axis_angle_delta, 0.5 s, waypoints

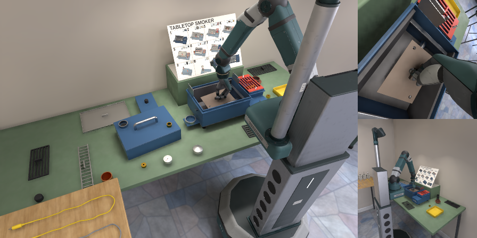R 411 200 124, -6 55 -84, -14 -83 -53, 0, tips 38 60 114, 21 50 123, 5 41 112. Base. Camera -532 672 960, 70 -18 -69, -28 -96 -3

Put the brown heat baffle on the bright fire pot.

position: -0.1 0.0 -1.8; rotation: -0.04 0.60 -0.80 0.2; thumb: -1.3 0.3 0.0; index: 0.1 -0.1 -0.1
base: 0.0 0.0 0.0
